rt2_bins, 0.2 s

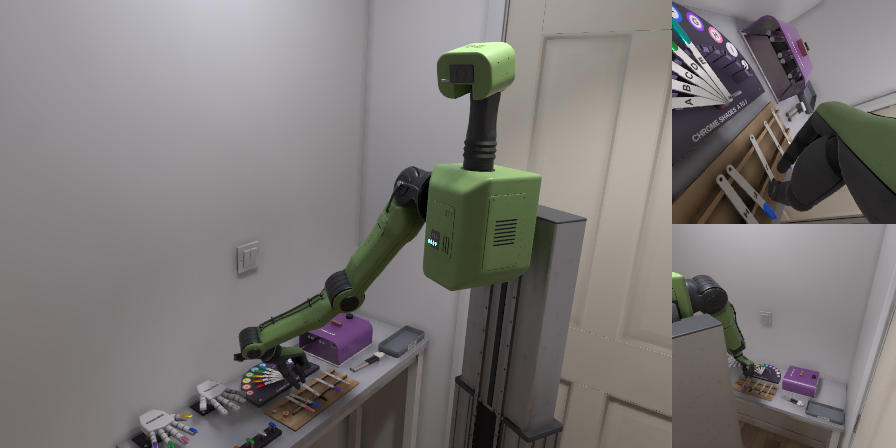R 284 -398 70, -37 28 -88, -78 -60 13, 4, tips 15 32 124, 16 59 125, 6 44 73, -10 40 65. Base. Camera 748 804 902, -41 -87 -26, -91 42 3

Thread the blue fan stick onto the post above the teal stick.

0 124 135 116 116 117 123 243 128 128 128 128 129 128 128 128 129 128 128 128 128 128 128
